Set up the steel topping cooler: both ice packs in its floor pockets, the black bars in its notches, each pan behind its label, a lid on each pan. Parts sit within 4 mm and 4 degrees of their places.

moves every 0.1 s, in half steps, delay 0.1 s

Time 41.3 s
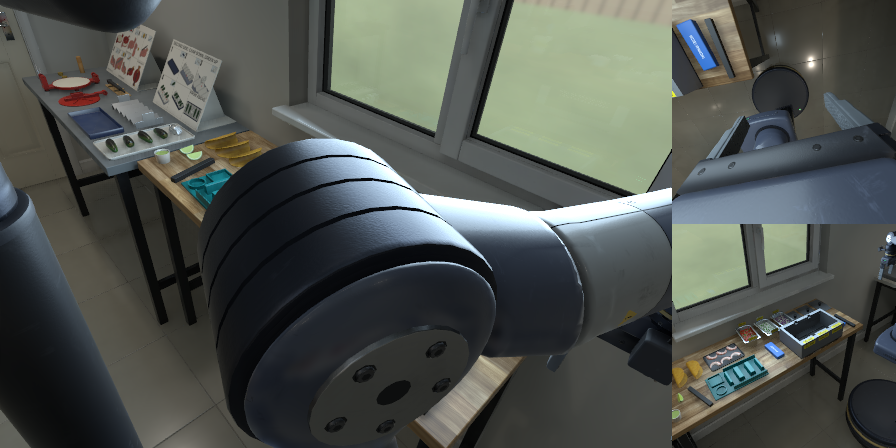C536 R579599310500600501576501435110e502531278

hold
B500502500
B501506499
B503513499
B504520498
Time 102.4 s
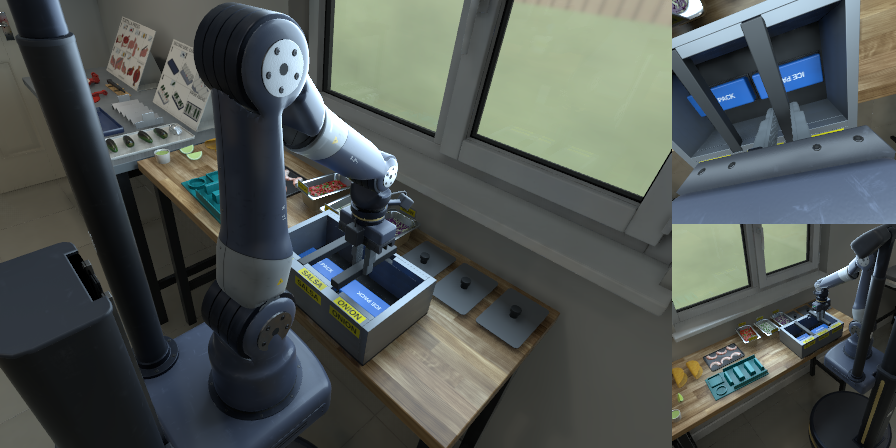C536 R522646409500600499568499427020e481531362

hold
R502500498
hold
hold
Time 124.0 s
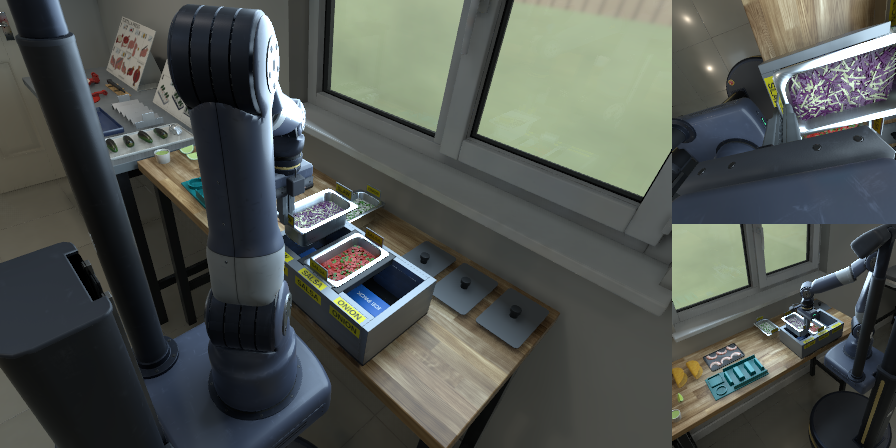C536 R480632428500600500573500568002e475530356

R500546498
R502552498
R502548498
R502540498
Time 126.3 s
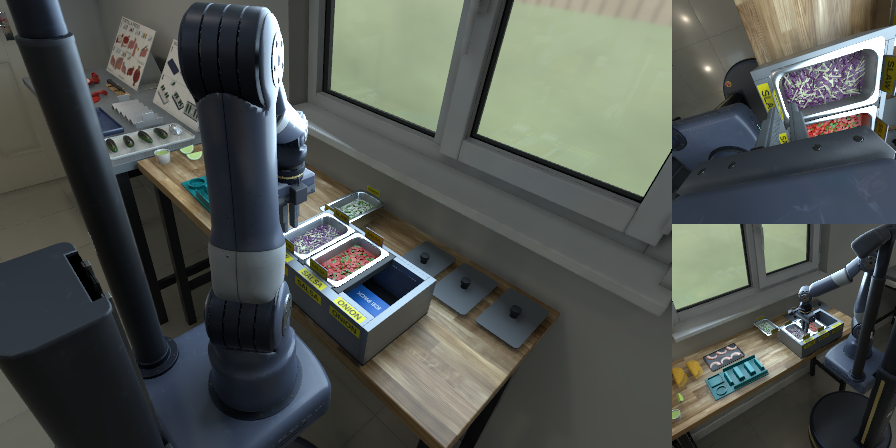C536 R482636432500600500573500568019e475530362

R552522599
R553532601
R552534597
R552536597502498500500
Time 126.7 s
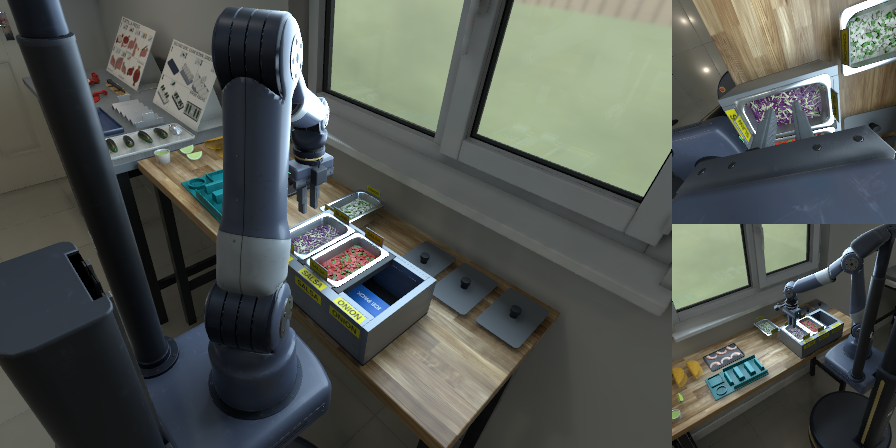C536 R492638452500600499573501568024e480535383

R549534589
R546530584
R535522563
R523516543
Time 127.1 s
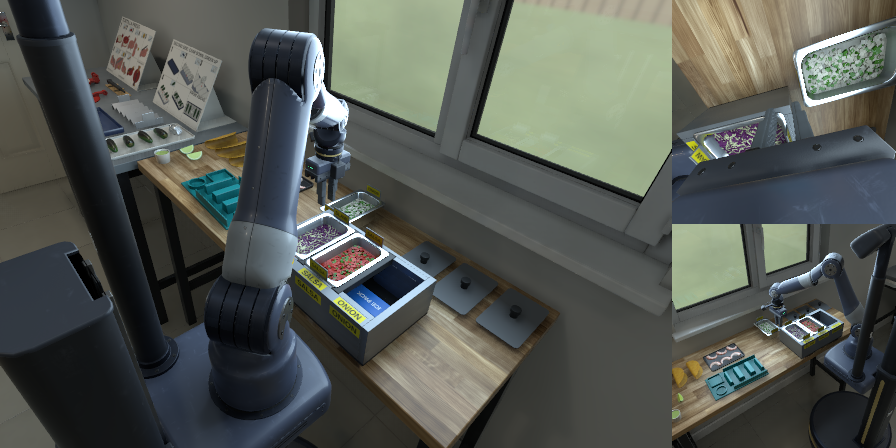C536 R503645473500600499572501569024e486544402

R511508520
hold
hold
hold
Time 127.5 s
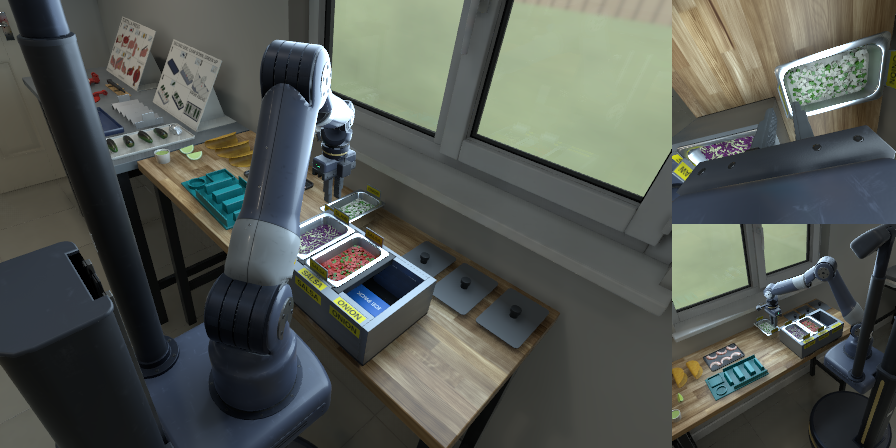C536 R506647479500600500572500569024e488548408

hold
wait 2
R499496496
hold
hold
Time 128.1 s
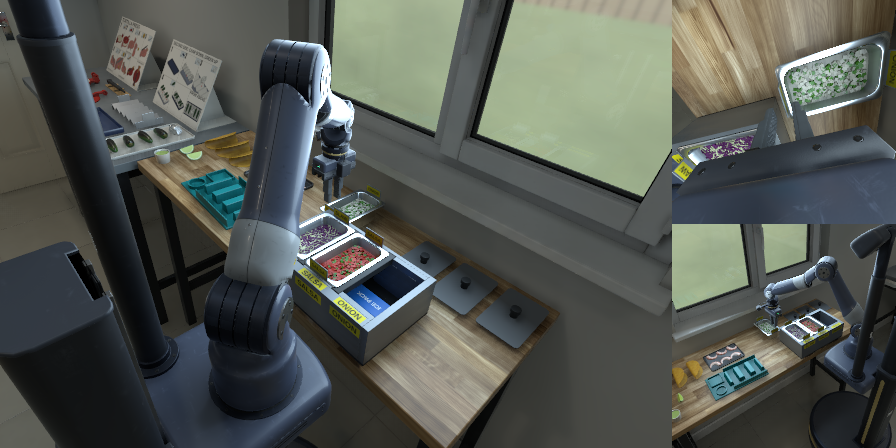C536 R505647479500600500572500569024e488548407

hold
R499520496500500500496
R497540494
R497548496
R499546496
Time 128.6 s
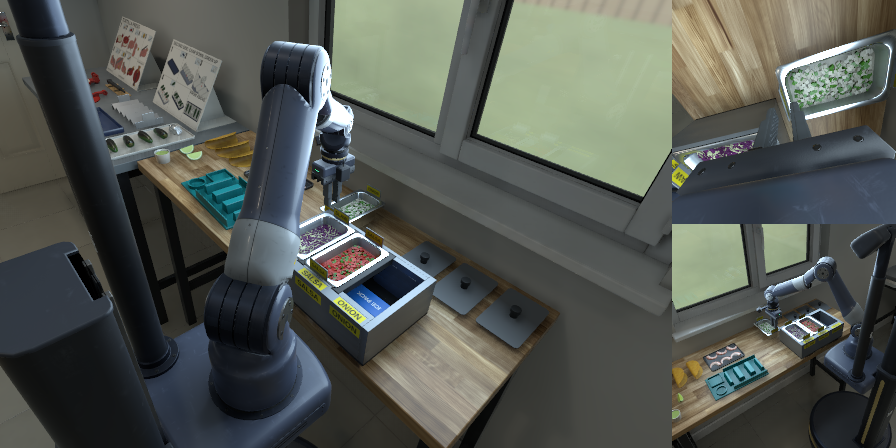C536 R505652479500600500572500569020e488549409

R499538496
R499524496
R500512498
hold
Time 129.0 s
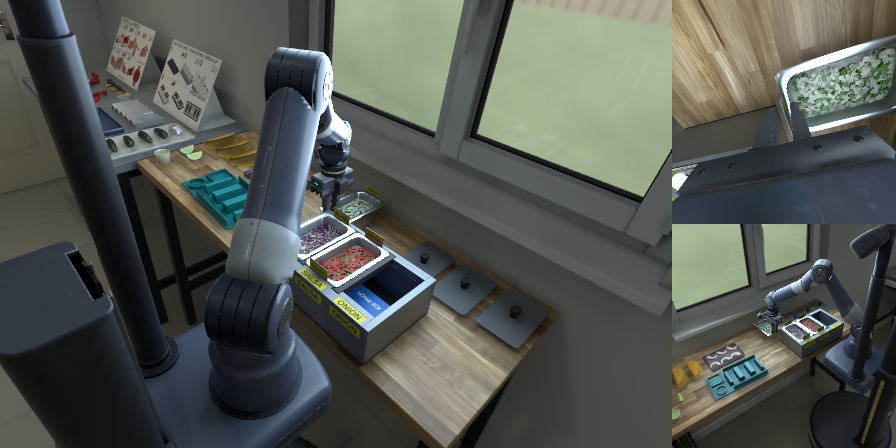C536 R505660478500600500572500569020e489552412

R502498498
R502498498500500500480
hold
hold
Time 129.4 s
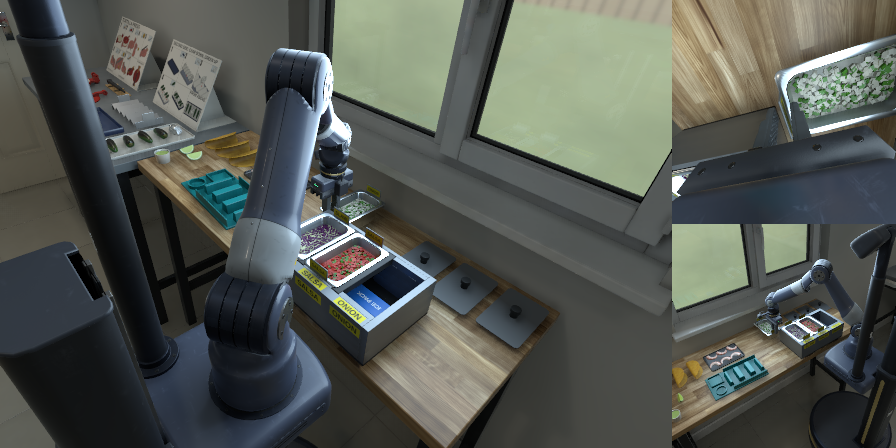C536 R505661478500600500572500569017e489552413

hold
hold
hold
R499474496
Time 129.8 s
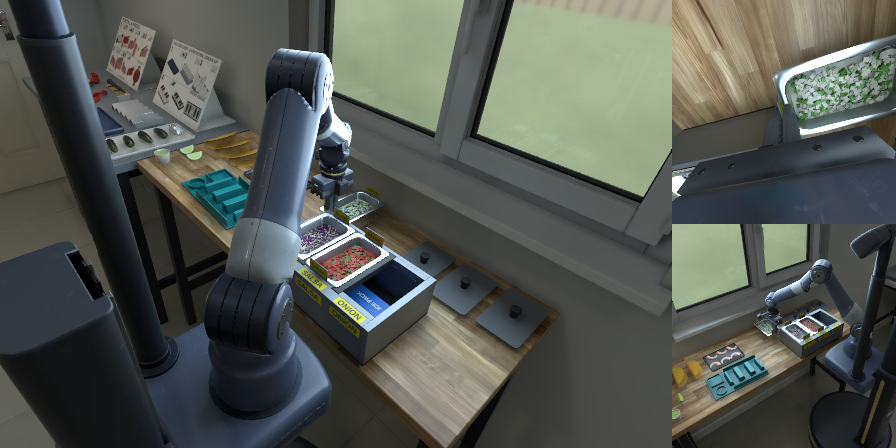C536 R505661479500600500572500569002e489552413

R499448496
R502418500
R502398498
R502388489
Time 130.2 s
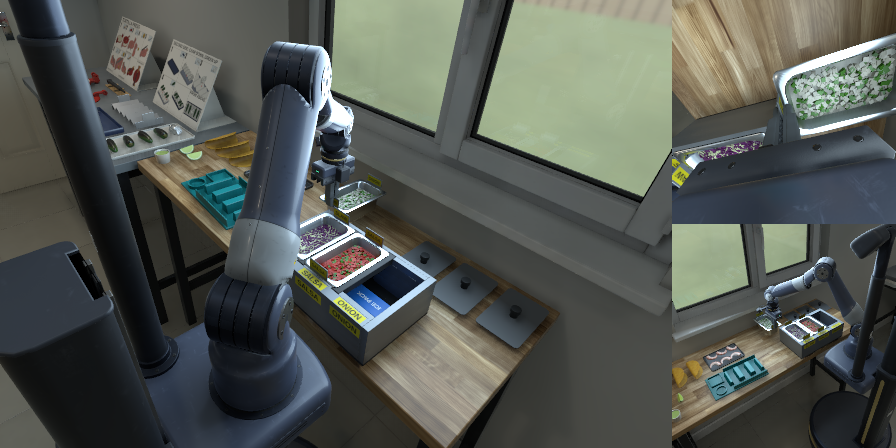C536 R505648478499600499572501569002e488549409

R504388475
R508406450
R511420427502502498500
R513440407
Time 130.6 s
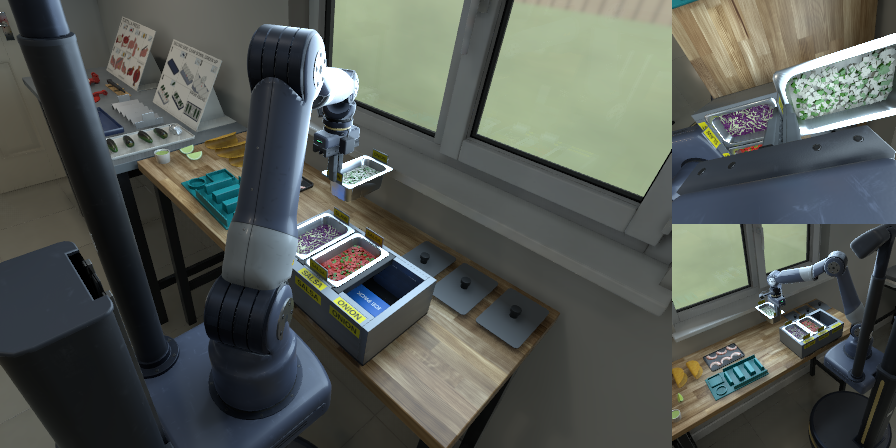C536 R506626471499600499572501569002e486541396

R514460396
R515476390
R516486388
R516492388
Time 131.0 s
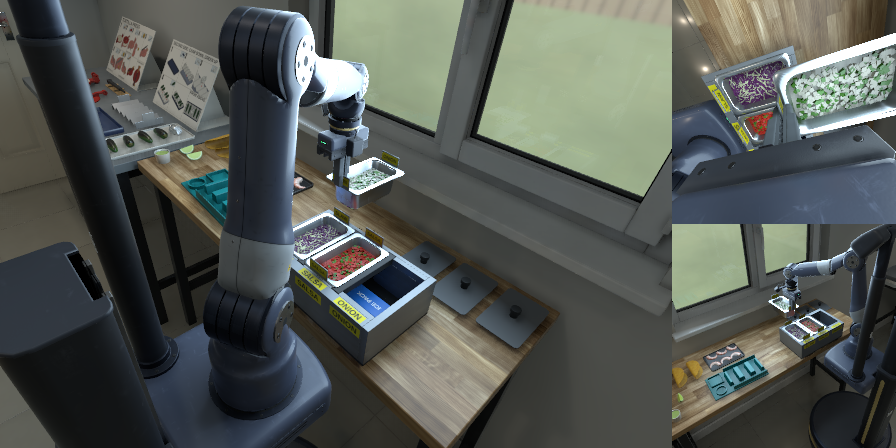C536 R509619448499600500573501568002e482533376

R516492386
R514492388
R514494388
R516494388
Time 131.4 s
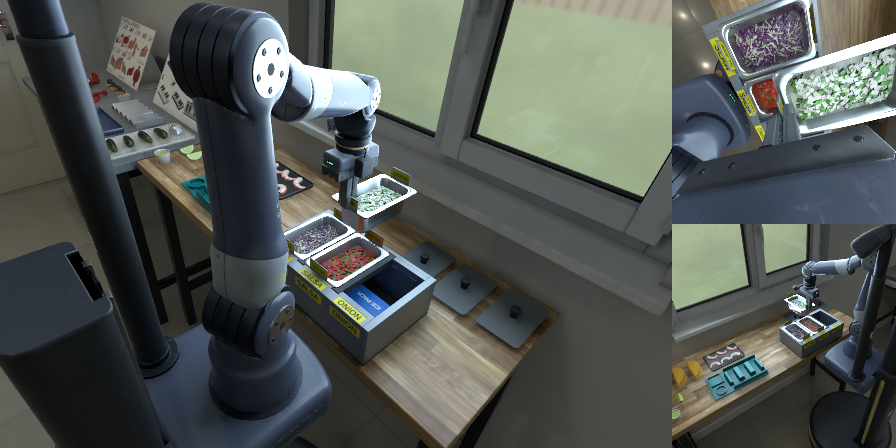C536 R513618424499600500573500568002e476530357

R516496388
R516506388
R515520392
R512538411
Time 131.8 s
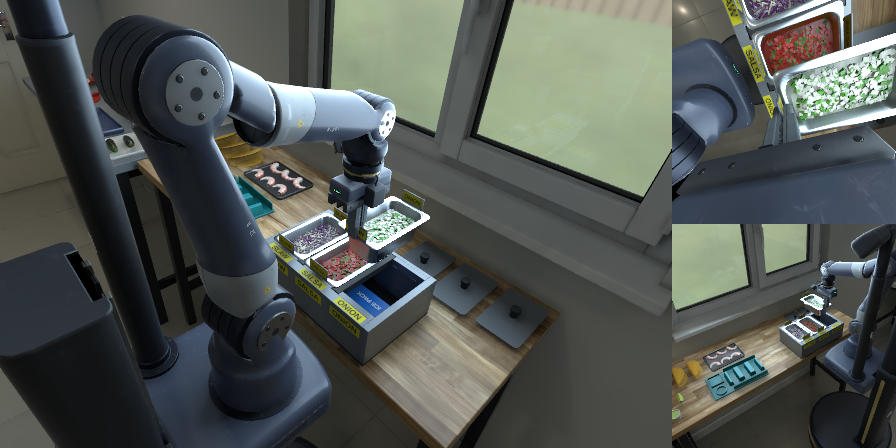C536 R516619399500600500573500568002e463532343

R511550431
R507550458500500500500
R503540481
R503520495
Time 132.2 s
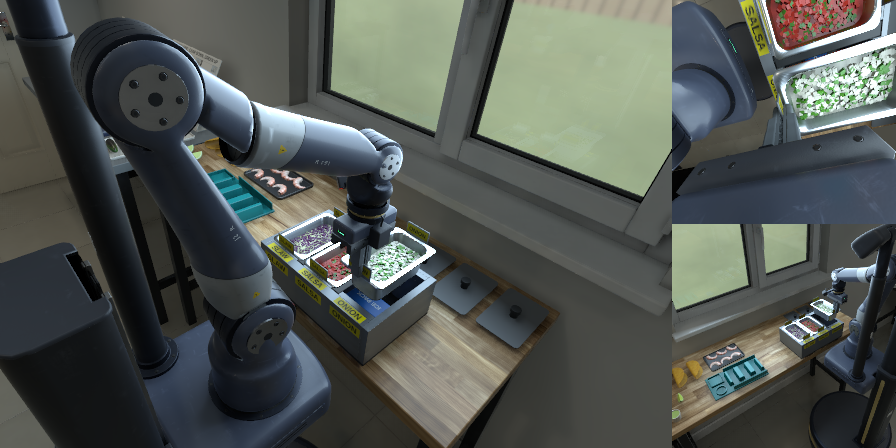C536 R518630387499600500573501568002e457533343

R502504500
hold
R500498500502500498500
hold
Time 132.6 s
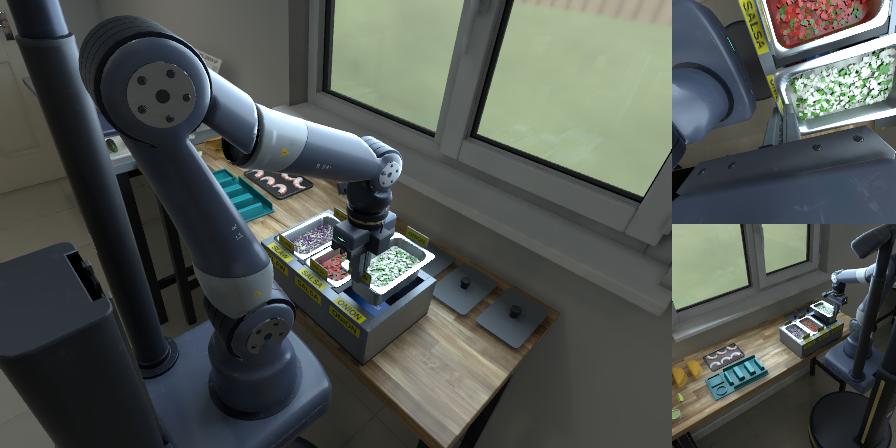C536 R518631387499600500573501568002e459532344

R502498500502500498500
hold
R502498500502500498500
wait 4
R502498502
hold
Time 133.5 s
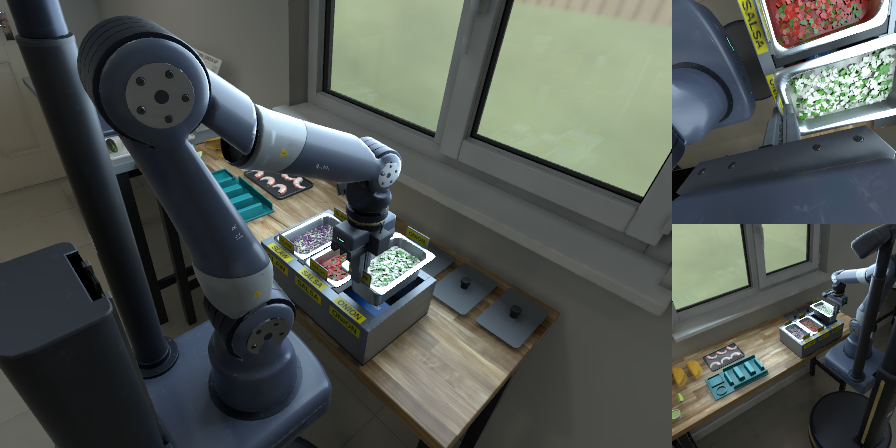C536 R518632387500600500573500568002e458532344

hold
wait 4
R501516504502500498500
R499536508
R501548506
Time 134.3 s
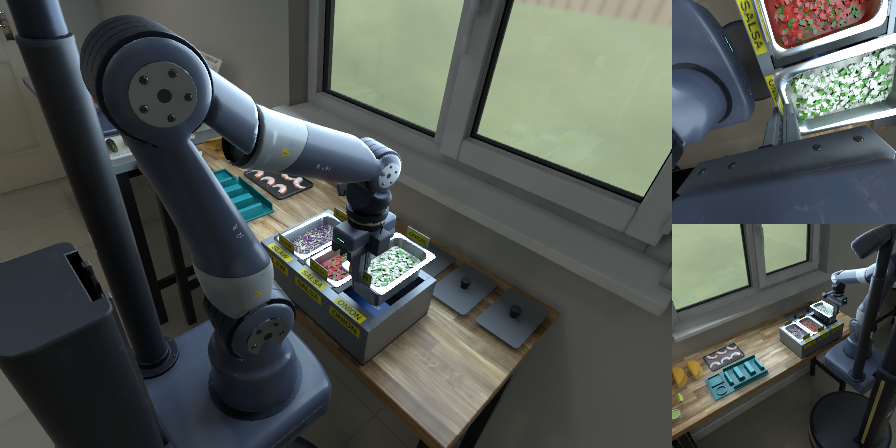C536 R518633387500600500573500568002e460532344

R500552502
R500546500
R500538500
R502528500
